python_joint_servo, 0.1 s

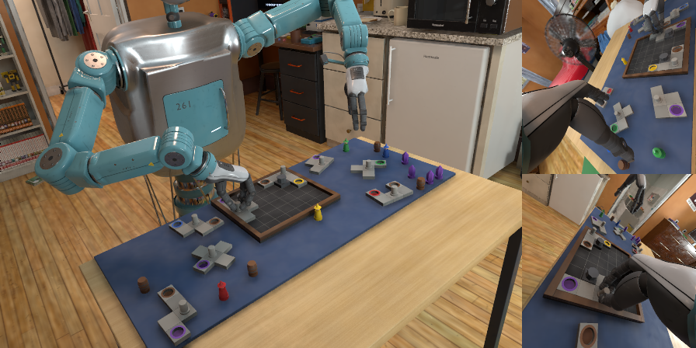R joints 64 39 -56 101 81 -67 -23, 503 -99 822, -5 6 -100, 29 95 4, 5, tips 14 36 124, 24 56 126, 6 56 124. L joints -25 112 28 116 101 -35 -2, 498 307 917, 0 0 -100, -80 60 0, 96, tips 15 12 123, 21 -106 124, 4 -106 125. Torso joints 213. Base. Camera 1234 -482 1341, -75 47 -48, 58 81 -11
right.servo_j([1.111, 0.674, -0.974, 1.761, 1.410, -1.168, -0.405])
right.gripper.move(0.005)
right.move_thumb(0.014, 0.036, 0.124)
right.move_index(0.024, 0.056, 0.126)
right.move_middle(0.006, 0.056, 0.124)
left.servo_j([-0.443, 1.949, 0.481, 2.024, 1.771, -0.609, -0.030])
left.gripper.move(0.096)
left.move_thumb(0.015, 0.012, 0.123)
left.move_index(0.021, -0.106, 0.124)
left.move_middle(0.004, -0.106, 0.125)
torso.move(0.213)
base.move(0.000, 0.000, 0.000)

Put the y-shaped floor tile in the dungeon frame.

right.servo_j([1.111, 0.673, -0.974, 1.760, 1.410, -1.168, -0.406])
right.gripper.move(0.007)
right.move_thumb(0.014, 0.034, 0.124)
right.move_index(0.025, 0.057, 0.126)
right.move_middle(0.006, 0.057, 0.125)
left.servo_j([-0.442, 1.949, 0.481, 2.024, 1.771, -0.610, -0.029])
